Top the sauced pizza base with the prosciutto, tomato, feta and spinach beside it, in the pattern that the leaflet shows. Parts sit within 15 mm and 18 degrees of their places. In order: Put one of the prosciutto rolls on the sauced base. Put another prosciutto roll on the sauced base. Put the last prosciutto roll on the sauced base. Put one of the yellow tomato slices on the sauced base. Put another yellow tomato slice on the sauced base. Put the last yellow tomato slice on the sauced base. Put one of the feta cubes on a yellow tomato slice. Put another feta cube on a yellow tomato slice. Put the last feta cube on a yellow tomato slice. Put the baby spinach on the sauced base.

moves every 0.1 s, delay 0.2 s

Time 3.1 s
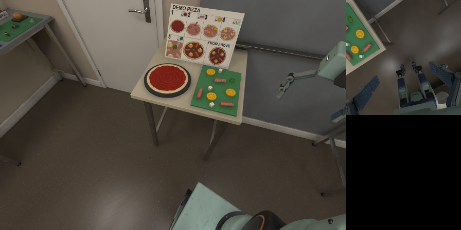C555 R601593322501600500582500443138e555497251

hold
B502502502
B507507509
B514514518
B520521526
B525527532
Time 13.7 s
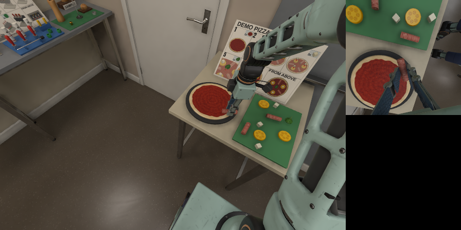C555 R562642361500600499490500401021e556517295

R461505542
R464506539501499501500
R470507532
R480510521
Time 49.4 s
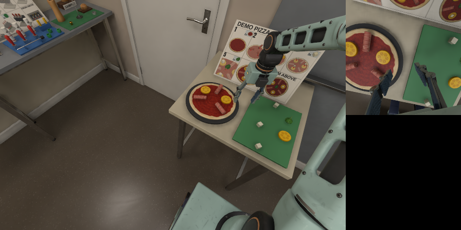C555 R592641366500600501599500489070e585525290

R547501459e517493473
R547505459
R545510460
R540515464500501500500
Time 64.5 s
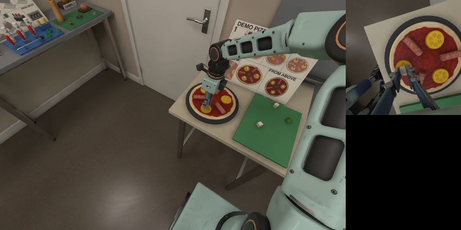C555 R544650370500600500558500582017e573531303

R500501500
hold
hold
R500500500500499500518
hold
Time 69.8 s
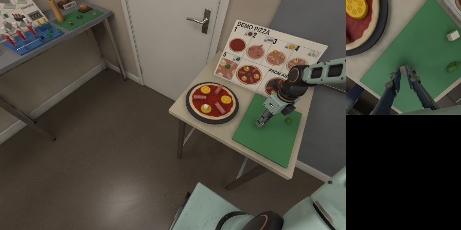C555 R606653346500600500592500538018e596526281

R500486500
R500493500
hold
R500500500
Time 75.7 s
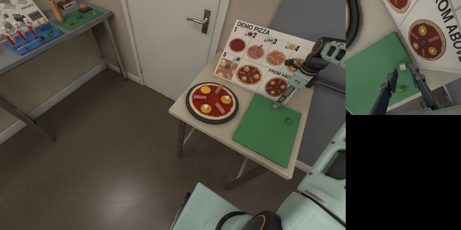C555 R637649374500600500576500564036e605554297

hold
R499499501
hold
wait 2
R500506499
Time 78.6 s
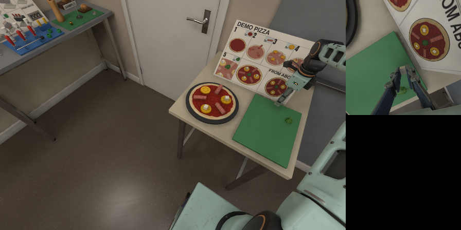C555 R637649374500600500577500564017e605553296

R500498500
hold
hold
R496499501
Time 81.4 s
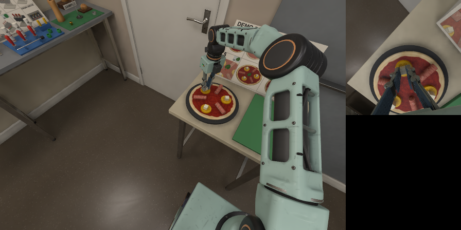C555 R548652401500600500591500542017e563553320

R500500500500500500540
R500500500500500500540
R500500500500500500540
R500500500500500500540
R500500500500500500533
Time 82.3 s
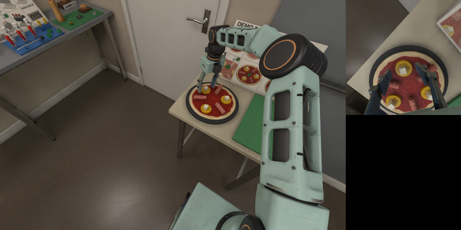C555 R548652401500600500591500542073e564553320

R500498500
R500494500
R503486498
R508479496500499500500
R521478491500498500500
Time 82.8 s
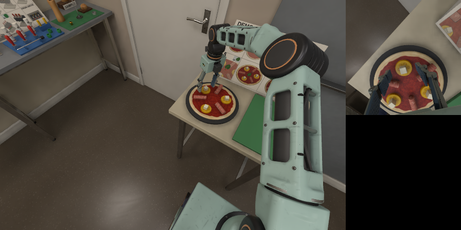C555 R548649400500600500591500542073e564551319

R532483485500497500500
R544490480500497500500
R549496476500496500500
R552499475500495500500e533488478
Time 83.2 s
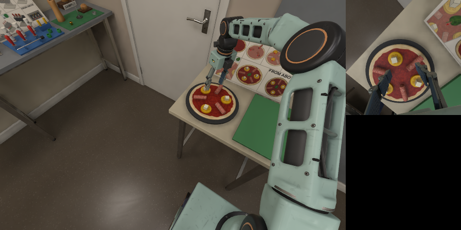C555 R561641394500600500589500546073e572543312

R551500476499495500500e531492479
R552500476499496500500
R552500476499496500500
R552500475500496500500
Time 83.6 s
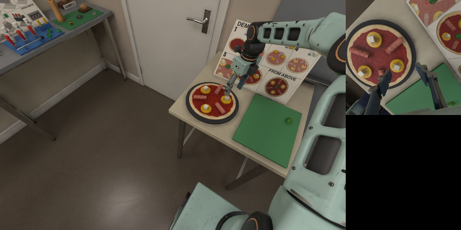C555 R584641383500600500585500552073e585538302

R551500476500496500500
R551499476500495500500
R553500476499495500500
R552500476499496500500
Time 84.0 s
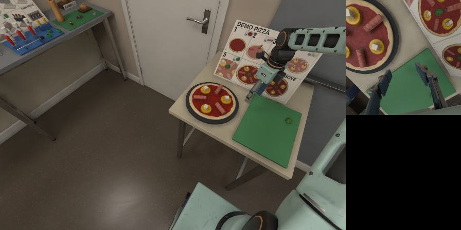C555 R606641372500600500582500558073e595536293

R552502475500496500500
R551506476500495500500e523509482
R552510476500495499500e523513484
R545515480500496499500
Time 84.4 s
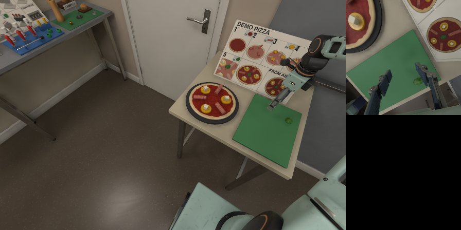C555 R629642361500600500577500563073e605538285

R538517482500497499500
R524513488
R513507494500499500500
hold
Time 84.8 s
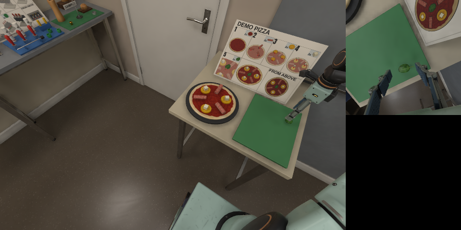C555 R645648353500600500574500567073e611543281

hold
hold
R500507500
R501514500
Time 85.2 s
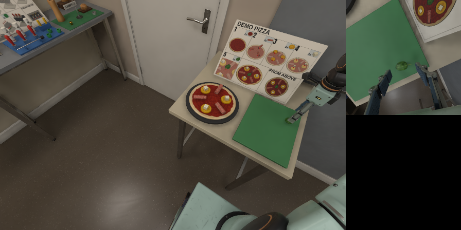C555 R646649353500600500574500567073e612544281

R500518500
R500516500
R500512500
R500507500
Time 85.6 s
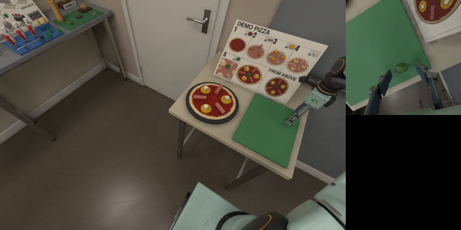C555 R646655353500600500574500567073e613547282

R500504500
hold
R500500500
hold
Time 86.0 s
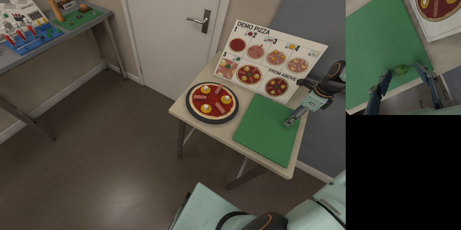C555 R646658353500600500574500567073e613548282

R500499500500500500478
hold
hold
hold
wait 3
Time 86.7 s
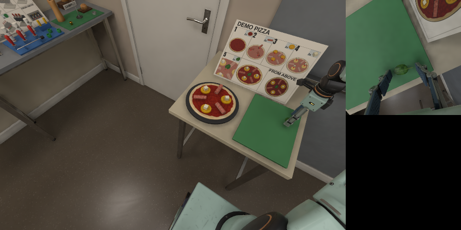C555 R646657353500600500574500567064e613548282

hold
hold
R500496500
R500491500
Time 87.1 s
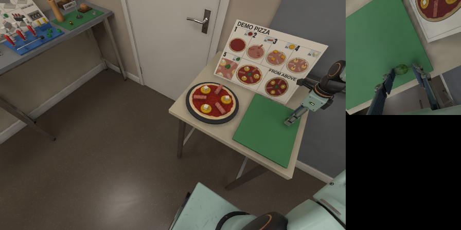C555 R646657353500600500574500567054e613548282

R500483500
R500479500
R500481500
R500486500
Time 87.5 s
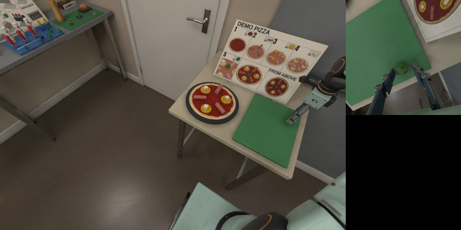C555 R646651353500600500574500567054e612545281

R500492500
hold
hold
hold
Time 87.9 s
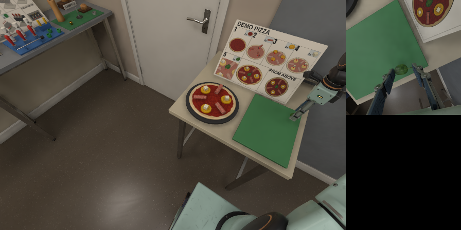C555 R646647353500600500574500567054e611543280

hold
R498499501500503500500
R493497502500507500500
R481493506500517499500
R469491510500528499500
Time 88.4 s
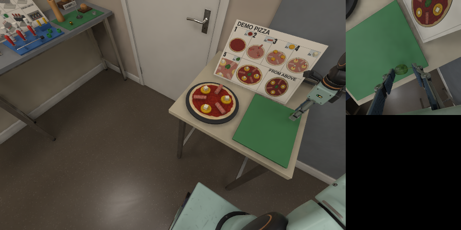C555 R645646354500600500577500564054e611542281

R459490514500537500500e478482511
R454493515499541500500e476484513
R452496515499544500500
R451498516500545500500
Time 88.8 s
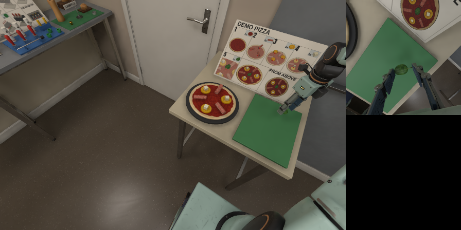C555 R629643359501600500598499518054e601535285

R452499515500545500500
R452500515500545500500
R452500515500544501500
R453500516500544500500
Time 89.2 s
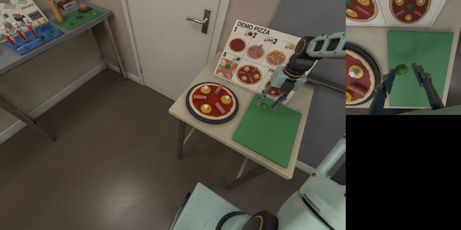C555 R607643366501600500588499452054e588529293

R452500516500545500500
R452500515500544500500
R451500515500545500500
R452500516500545500500e467501514
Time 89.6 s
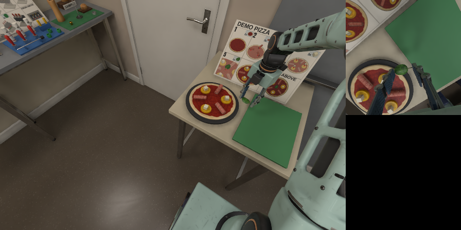C555 R587643373500600500540500409054e573527300

R453502516500544499500e469504513
R454505515500543500500
R458506514500539500500
R465506512500533500500
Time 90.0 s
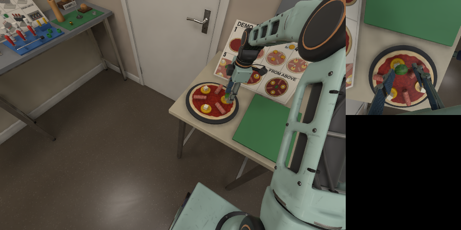C555 R566644380500600500475500403054e559528306

R477504508501522500500
R488503503501511500500
R495501501500505500500
hold
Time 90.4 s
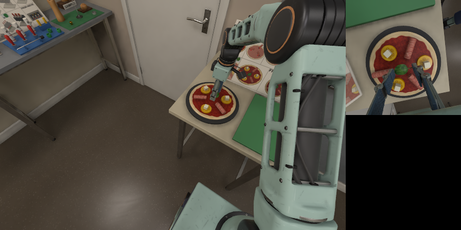C555 R555645384500600500443500418054e551531309

hold
hold
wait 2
R500507500
R499514500
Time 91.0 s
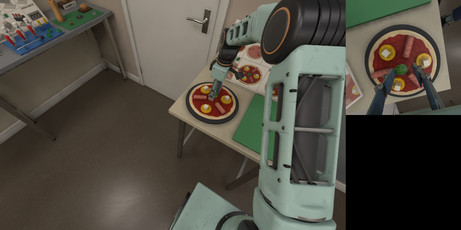C555 R555646384500600500442500418054e550531309

R499519501
R499518500
R499513500
R500508500
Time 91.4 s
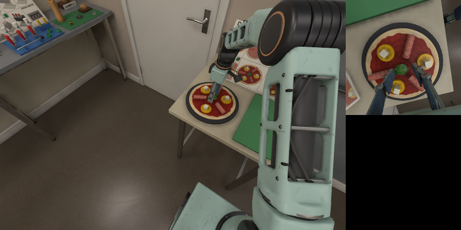C555 R554652384500600499442500418054e550534312

R500503500
hold
hold
R500500500500500500510
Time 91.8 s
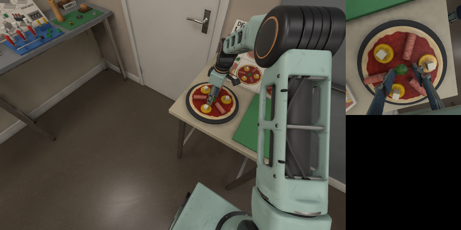C555 R554655384500600500442500418054e550535312

R500500500500500500505
hold
hold
R500499500
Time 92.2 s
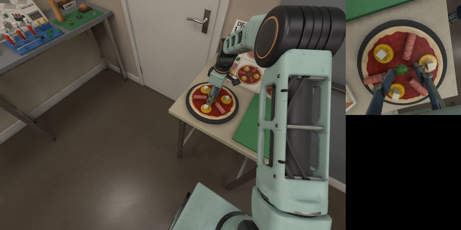C555 R554655384500600500442500418059e550535312

R500496500
R500487500
R500475500
R500465500
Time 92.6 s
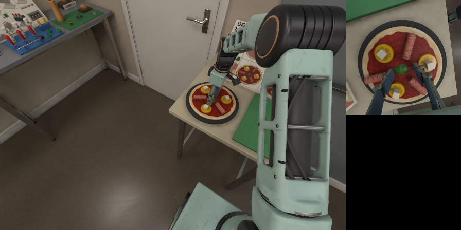C555 R554652384500600500442500418059e550534311

R499458499
R499455496
R498453493
R497453489
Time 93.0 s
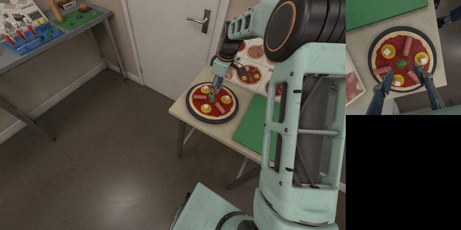C555 R554635383500600500442500418059e549526305

R495453486
R496457486
R496461488
R497472491
